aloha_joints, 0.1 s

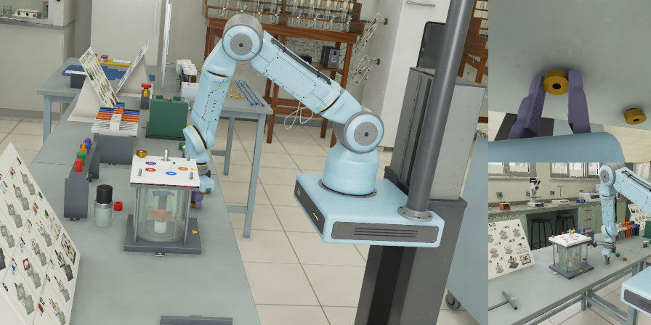R joints -1 54 -20 118 55 22 78, 482 -110 796, 0 1 -100, 42 -91 0, 27. Torso joints 566. Base. Camera 664 1474 1421, -19 -94 -29, -98 16 12
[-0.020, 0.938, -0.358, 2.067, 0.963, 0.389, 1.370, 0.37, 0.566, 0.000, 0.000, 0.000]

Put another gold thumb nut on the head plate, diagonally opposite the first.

[-0.026, 0.930, -0.366, 2.070, 0.956, 0.396, 1.374, 0.24, 0.566, 0.000, 0.000, 0.000]
